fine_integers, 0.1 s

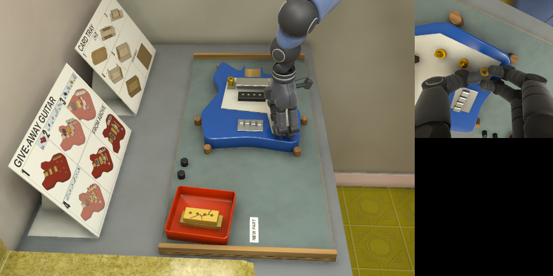R 674 -208 60, -1 0 -100, -55 84 1, 2, tips 0 -15 159, 15 16 161, -15 2 156. Base. Camera 490 762 911, 29 -68 -67, -93 -35 -5
67364,-20819,6000,8946,-30003,-78,198,0,-1535,15919,1517,1604,16087,-1517,223,15642,0,0,0

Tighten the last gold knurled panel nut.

67268,-20736,5956,9207,-29923,-29,0,0,-1235,15769,1517,1253,15937,-1517,298,15629,5,-4,-4
